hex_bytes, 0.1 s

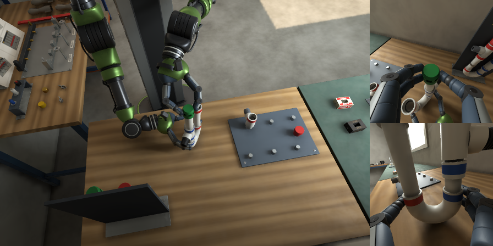R -20 758 392, 92 10 -37, -37 1 -93, 96, tips 0 -55 145, 12 60 146, -12 59 146. L -32 543 360, 31 56 -77, -93 1 -37, 26, tips 0 21 144, 12 -22 146, -12 -22 146. Base. Camera 810, -6 87 50, 100 7 0

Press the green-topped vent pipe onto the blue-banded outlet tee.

80080080080080080059F8008008008008008008008008007FC800804800800800E988008DC871800756849800756849800800800
